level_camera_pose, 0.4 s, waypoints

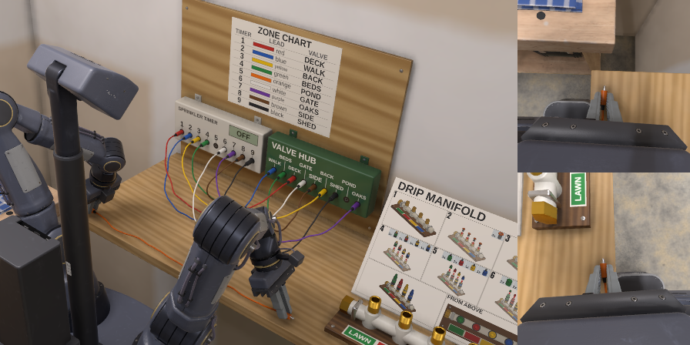R 130 1000 1059, 36 91 -21, -52 1 -85, 11. L -388 1000 1422, -33 91 26, 61 0 79, 11. Base. Camera 1026, 4 52 86, 100 -7 0
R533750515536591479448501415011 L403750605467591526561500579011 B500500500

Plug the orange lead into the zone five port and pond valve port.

R541731534542591496489501401000 L423731616481591537589500546000
